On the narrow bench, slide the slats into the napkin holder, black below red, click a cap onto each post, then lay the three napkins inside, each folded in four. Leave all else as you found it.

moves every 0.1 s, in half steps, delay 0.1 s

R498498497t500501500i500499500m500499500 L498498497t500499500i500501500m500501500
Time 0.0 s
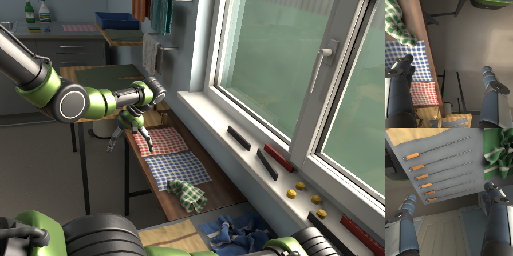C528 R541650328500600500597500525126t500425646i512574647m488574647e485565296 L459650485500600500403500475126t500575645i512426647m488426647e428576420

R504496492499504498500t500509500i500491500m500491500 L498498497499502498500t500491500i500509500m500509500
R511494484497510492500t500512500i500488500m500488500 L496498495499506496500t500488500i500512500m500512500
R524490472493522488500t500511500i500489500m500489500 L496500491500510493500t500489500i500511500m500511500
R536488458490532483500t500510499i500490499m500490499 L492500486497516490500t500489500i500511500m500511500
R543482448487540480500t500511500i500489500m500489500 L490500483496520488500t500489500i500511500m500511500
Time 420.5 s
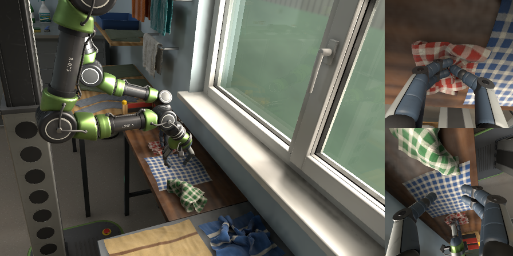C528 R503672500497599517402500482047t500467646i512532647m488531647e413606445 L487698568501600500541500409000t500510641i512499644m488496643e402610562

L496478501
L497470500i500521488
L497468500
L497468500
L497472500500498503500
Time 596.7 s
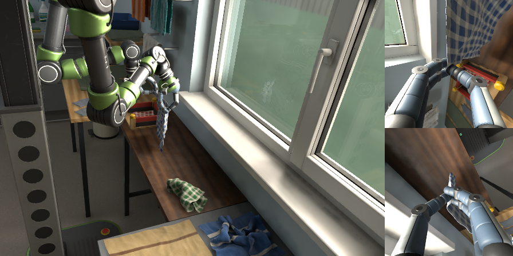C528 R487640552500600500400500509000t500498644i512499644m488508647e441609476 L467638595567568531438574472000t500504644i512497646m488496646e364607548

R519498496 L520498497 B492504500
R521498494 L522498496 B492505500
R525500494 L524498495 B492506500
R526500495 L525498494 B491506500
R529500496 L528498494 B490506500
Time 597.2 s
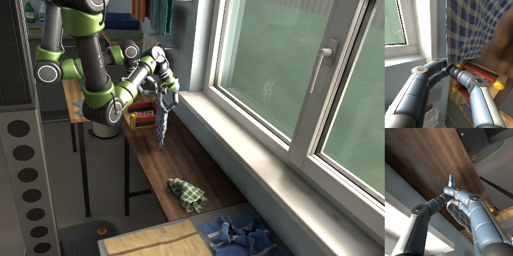C528 R486640552500600500400500509000t500498644i512499644m488508647e438609477 L467638595567568531438574472000t500504644i512497646m488496646e362608551

R529498496 L530498493 B489506500
R531498494 L531498494 B488507500
R532498493 L532500493 B487507500
R535498494 L535498494 B487508500
R538498494 L538498494 B487508500
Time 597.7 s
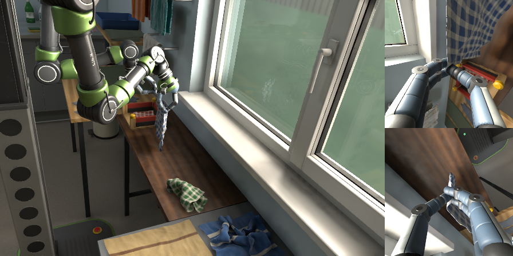C528 R486640552500600500400500509000t500498644i512499644m488508647e433609479 L466638594567568531438574472000t500504644i512497646m488496646e361609555

R540498493 L540498493 B487509500
R541500494 L541498494 B486509500
R541498494 L541498494 B486509500
R542498493 L541498494 B485508500
R541498492 L541498492 B485509500
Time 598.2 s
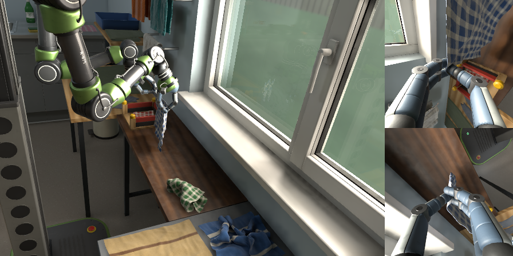C528 R486640552500600500400500509000t500498644i512499644m488508647e427608482 L466638595567568531438574472000t500504644i512497646m488496646e360610559

R543500490 L543498490 B484509500
R544498492 L544498492 B485509500
R545498494 L544500492499500498500 B485509500
R545498494 L545498494 B485510500
R545500494 L545500494 B484510500
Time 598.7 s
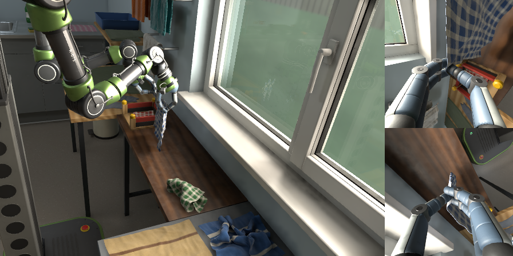C528 R485640552500600500400500509000t500498644i512499644m488508647e422607484 L465638594567567531439574472000t500504644i512497646m488496646e359611562

R542498493500498500500 L544498495 B484509500
R544498492 L541498492 B485509500
R544498492 L543498490 B485509500
R544500492 L544498492 B485509500
R542498493 L544498495 B485509500
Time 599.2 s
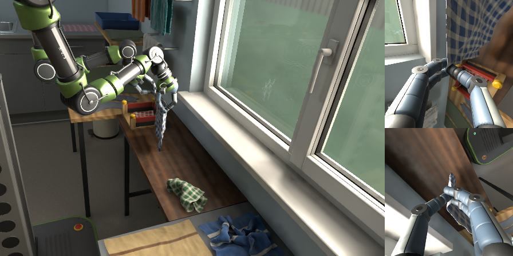C528 R485640552499600500400499509000t500498644i512499644m488508647e416606488 L465638594567567531439574472000t500504644i512497646m488496646e357611565

R542498493 L541498494 B486509500
R540498493 L540498493 B486509500
R540498493 L540498493 B486508500
R538498494 L540498493 B486508500
R537498492 L537498492 B487508500
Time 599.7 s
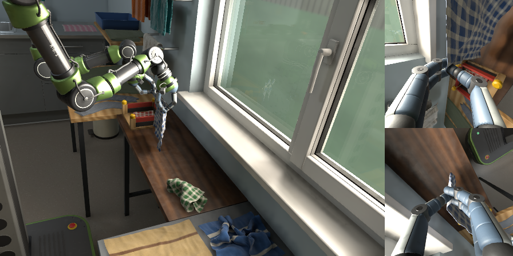C528 R485640552499600500400499509000t500498644i512499644m488508647e412604491 L465638595567567531439574472000t500504644i512497646m488496646e356610567

R535498494 L535498494 B488508500
R534498495 L534498495 B489507500
R532498496 L532498496 B489506500
R531500494 L529498496 B490506500
R528498494 L526498495 B490506500
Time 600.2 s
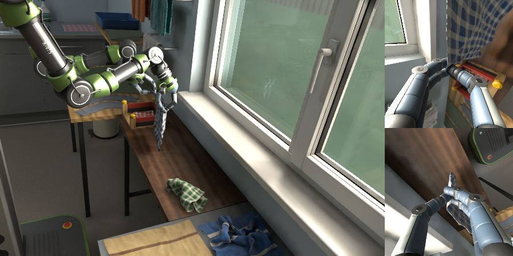C528 R485640552499600500400499509000t500498644i512499644m488508647e409602493 L465638595567567531439574472000t500504644i512497646m488496646e356608569

R525498494 L524498495 B491506500
R522498496 L524498495 B492505501
R520498497 L521498494 B493504501
R520500497 L520498497 B493504500
R518498497 L518498497 B494504499
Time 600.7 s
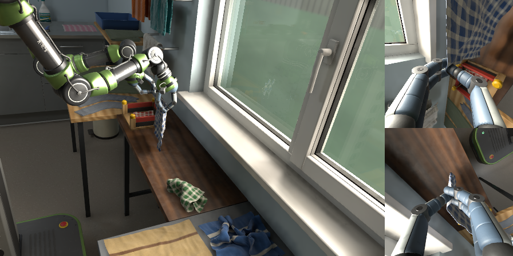C528 R485640552499600500400499508000t500498644i512499644m488508647e406601495 L465638595567567531439574472000t500504644i512497646m488496646e355607570

R514498495 L513498498 B495503500
R510498497 L509500498 B496502500
R508500497 L509500498 B497502500
R506498498
R504498499 L503498498 B499501500
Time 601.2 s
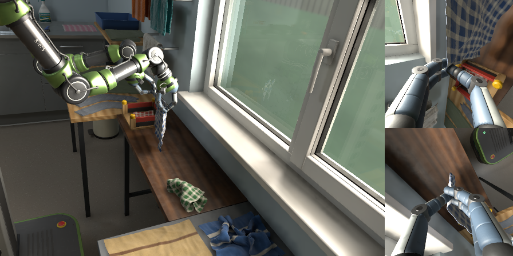C528 R485640552499600500400499509000t500498644i512499644m488508647e405600496 L465638595567567531439574472000t500504644i512497646m488496646e355606570

L502498499
hold
hold
hold
hold
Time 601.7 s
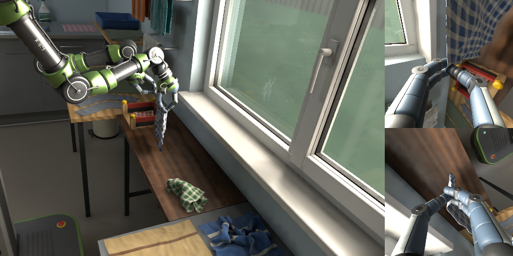C528 R486640552499600500400499509000t500498644i512499644m488508647e406600496 L466638595567567531439574472000t500504644i512497646m488496646e355606570

hold
R507506500 L501506502498500501500
R517516502 L502514503498500504500
R528530504 L505530506498500507500
R534542505502502499500 L503542508497500510500
R522554499 L496554505496500511500
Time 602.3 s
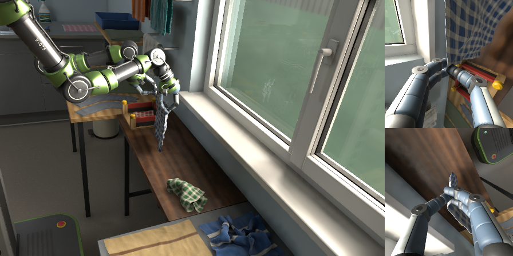C528 R488642552499600500400499509000t500498644i512499644m488508647e407599497 L466640595566569530438573471000t500504644i512497646m488496646e356606571

R501560492 L484558499496500511500
R478560481 L472558493496500511500
R461556474 L462554486496500508500
R448550471t500527481 L454548482496500508500
R444544469 L447544480
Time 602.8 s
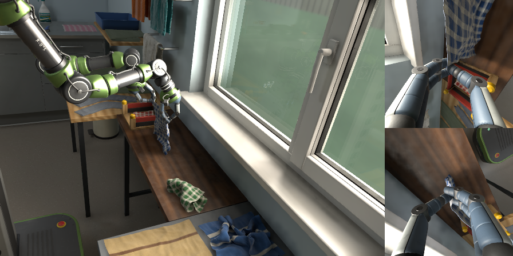C528 R488653552500600501400500509000t500499643i512499644m488508647e406600495 L464651595561574528433567469000t500504644i512497646m488496646e356606571

R439540469 L444540479499500506500
R438536467 L442536476498500504500
R435534467 L439532476498500504500
R435532467 L438530474498500504500
R435532467 L438530474498500504500
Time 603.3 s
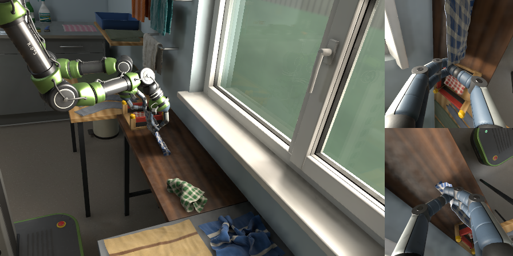C528 R477661546500600501400500509000t500500643i512499644m488508647e396605488 L454659590558577527430564468000t500503644i512497646m488496646e348608569

R435530467 L438530474498500504500
R434532465 L438532474498500504500
R434532465 L439530476498500504500
R434532465 L439530476498500504500
R435530467 L439530476499500506500
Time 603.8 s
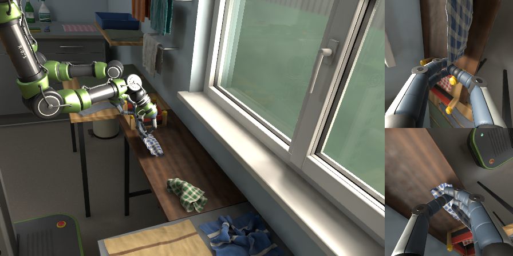C528 R465668540500600501400500509000t500500643i512499644m488508647e386609480 L443665585556579525429562467000t500503644i512497646m488496646e338610567

R436528468 L442528476
R443526471 L446526478500500503500
R452522476 L454522482500500503500
R463516480 L463516488
R476510485 L477508492
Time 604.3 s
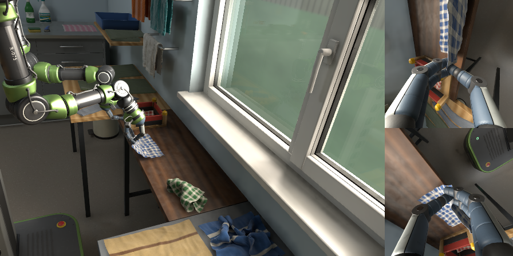C528 R453673535500600501400500509000t500500643i512499644m488508647e378610472 L432671580554580525427560467000t500503644i512497646m488496646e329611566

hold
hold
Ri500482489
hold
hold
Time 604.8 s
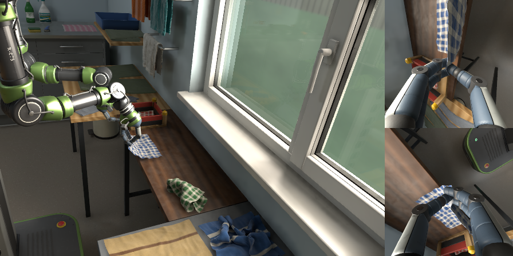C528 R450675534500600501400500509000t500500643i512499644m488508647e376611470 L430672579554581525427559467000t500503644i512497646m488496646e327611566

R498498497
L496498501
R492500493 L490500497498500501500
R486500491 L484500495
R476500488 L476500491498500504500
R469500486497500500500 L469500488
R465500484 L466500485498500504500
R465500484 L468500487498500504500
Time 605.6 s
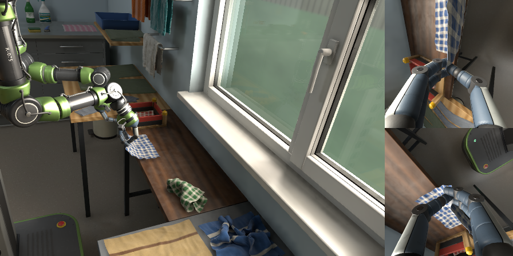C528 R447675532500600500400500509000t500500643i512499644m488508647e375611468 L426673578552582524426558466000t500503644i512497646m488496646e325611566

R472500486 L473500488
R479500488 L480500490500500503500
R487500492
hold
R495498496 L494498499
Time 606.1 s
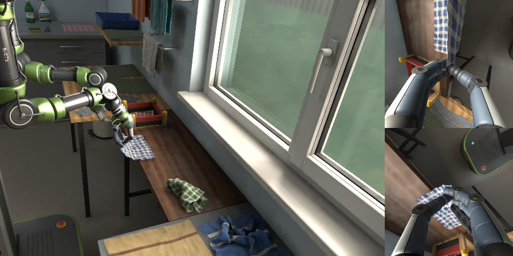C528 R443675530500600500400500509000t500500643i512499644m488508647e372611465 L422673575551583523425556465000t500503644i512497646m488496646e321611566

hold
hold
hold
R507498502 L506498505498500501500
R518498507500500503500 L517496510498500504500
R533496518501500504500 L536496518496500508500
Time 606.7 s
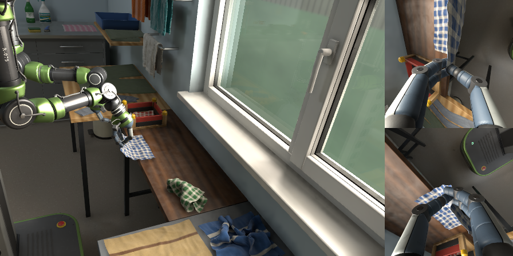C528 R443675531500600500400500509000t500500643i512499644m488508647e372611465 L423673576550583523424555465000t500503644i512497646m488496646e321611566

R545496524502500509500 L548496524496500511500
R553498527502500509500 L556498528494500512500
R556500528503500510500 L559502528495500514500
R555508526503500510500 L558510527494500515500
R551514524501500512500 L555516526494500515500
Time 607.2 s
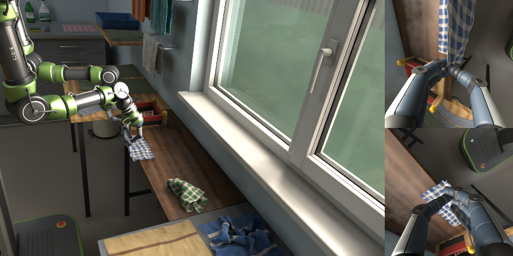C528 R452675535494600500401494509000t500500643i512499644m488508647e379610472 L432673580544588520420548463000t500503644i512497646m488496646e334610567

R550522523501500512500 L552524526494500515500
R547528522502500513500 L551530524494500515500
R544534519502500513500 L548538524494500515500
R538540517502500513500 L543542520494500515500
R532544513502500513500 L538548517492500516500
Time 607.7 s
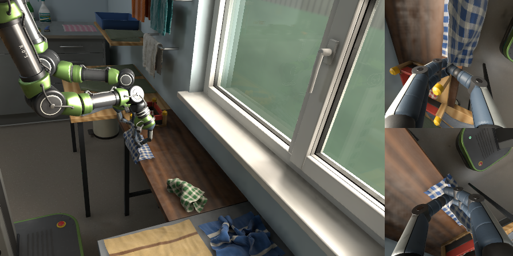C528 R461681540485599501402485509000t500500643i512499644m488508647e389608482 L442679585534593516416538461000t500503644i512497646m488496646e352607570

R528548511501500512500 L531552514492500516500
R522548509501500512500 L526552511494500515500
R518546507500502510500 L520548510494500512500
R514538505500502507500 L515540506496500511500
R511528504502500506500 L509530506496500508500
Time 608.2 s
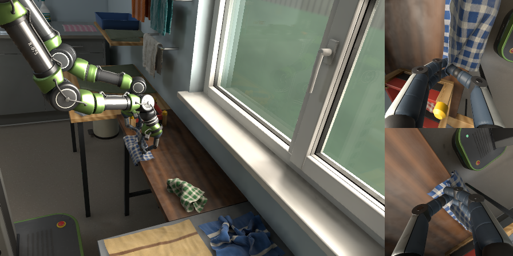C528 R466690543477597502403477509000t500500643i512499644m488508647e399604489 L448689588525596511413527460000t500503644i512497646m488496646e369600574

R504518502 L504518502
R500508500501500502500
R499502498
hold
hold
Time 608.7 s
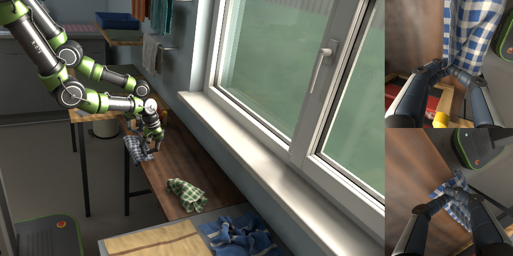C528 R467693543474597503404474509000t500500643i512499644m488508647e403602491 L449693589522597510412524460000t500503644i512497646m488496646e376596576

hold
hold
hold
R498498501 L498498501
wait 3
R500484500499500496500 L497484500502500496500
R503470500500500493500 L500466500504500492500
